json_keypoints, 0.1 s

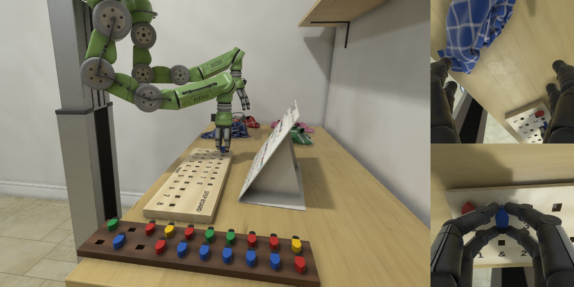R 449 -43 68, 0 -1 -100, -19 -98 1, 4, tips 19 -10 146, 18 10 146, -18 11 146, -18 -11 146. L 520 313 188, 0 0 -100, 73 -68 0, 126, tips 18 74 147, 18 -74 147, -18 -74 147, -18 74 147. Base. Camera 406 -1120 379, 1 96 -27, 100 0 1
{"right": {"points": [449.5, -41.7, 187.9, 451.2, -31.1, 67.8, 446.6, -54.8, 68.0], "thumb": [19.1, -9.9, 146.1], "index": [18.4, 10.2, 146.2], "middle": [-18.4, 10.5, 146.0], "ring": [-18.4, -10.8, 145.9]}, "left": {"points": [519.3, 313.0, 308.3, 573.0, 262.7, 188.6, 466.3, 362.5, 188.0], "thumb": [18.4, 74.0, 146.6], "index": [18.4, -74.1, 146.5], "middle": [-18.4, -74.1, 146.5], "ring": [-18.4, 74.1, 146.5]}, "base": [0.0, 0.0, 0.000]}

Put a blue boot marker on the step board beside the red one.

{"right": {"points": [447.6, -36.5, 180.2, 448.9, -26.9, 60.2, 445.6, -46.6, 60.2], "thumb": [18.8, 0.0, 141.8], "index": [18.4, -5.7, 139.2], "middle": [-18.4, -5.2, 139.1], "ring": [-18.4, 5.0, 139.0]}, "left": {"points": [519.5, 312.6, 308.4, 573.1, 262.4, 188.6, 466.4, 362.2, 188.1]}}
